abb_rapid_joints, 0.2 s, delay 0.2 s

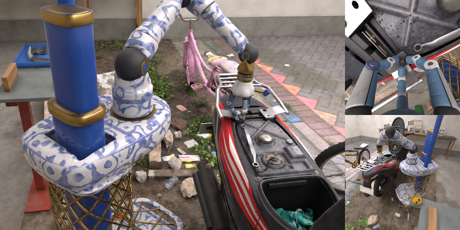R joints -12 53 -58 111 59 52 117, 428 -225 51, 0 1 -100, -97 26 0, 18, tips 0 -17 146, 16 8 146, -15 6 146. Torso joints 478. Base. Camera -671 -775 705, 68 55 -49, 64 -76 3
MoveAbsJ [-11.7,52.8,-57.8,111.5,58.8,52.3,117.2], vmax, fine, tool0;
g_MoveTo 17.9;
Set_thumb [0.0,-17.3,146.5];
Set_index [15.5,8.0,145.9];
Set_middle [-14.9,6.2,145.6];
Set_torso [478.2];
Set_base [0.0,0.0,0.0];

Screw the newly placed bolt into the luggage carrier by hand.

MoveAbsJ [-7.4,46.8,-50.6,111.3,49.8,47.5,80.7], vmax, fine, tool0;
g_MoveTo 20.1;
Set_thumb [0.0,-18.1,146.5];
Set_index [15.5,8.2,146.0];
Set_middle [-15.7,8.1,146.4];
Set_base [-0.1,0.0,0.0];
